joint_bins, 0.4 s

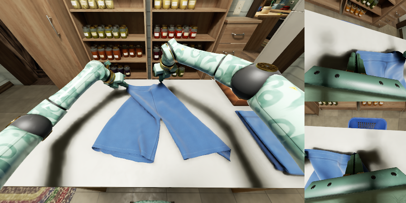R joints 104 9 -92 53 -123 80 7, 726 -54 85, 39 12 -91, 30 -96 0, 2. L joints 73 29 -48 74 84 -77 -135, 719 166 45, 50 -41 -77, -22 -91 34, 3. Torso joints 218. Base. Head 0 46. Camera 202 0 432, 70 0 -72, 0 -100 0

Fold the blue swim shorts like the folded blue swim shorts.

135 150 121 183 92 121 189 0 127 132 123 152 105 127 153 0 128 128 128 128 128 128
